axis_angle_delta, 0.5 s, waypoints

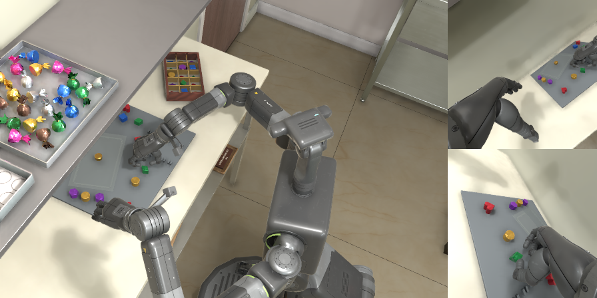R 547 -109 46, 0 1 -100, 87 49 0, 15, tips 17 26 106, 17 68 107, 6 44 74, -10 40 66, -21 39 59. L 495 240 267, 6 -17 -98, -94 33 -11, 96, tips 15 12 123, 21 -106 124, 4 -106 125, -13 -107 122, -28 -104 102. Base. Camera 217 907 1495, 5 -63 -77, -96 -24 13

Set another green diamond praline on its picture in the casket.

right position: 0.2 0.0 -2.4; rotation: -0.46 -0.30 -0.84 0.6; gripper: 1.3; thumb: 0.0 0.1 0.0; index: 0.0 -0.1 0.0; middle: 0.0 0.0 -0.1; ring: 0.0 -0.1 -0.1; little: 0.0 0.0 0.0
left position: 0.0 -0.1 0.0; rotation: -0.45 0.29 0.84 0.5
base: 0.0 0.0 0.0
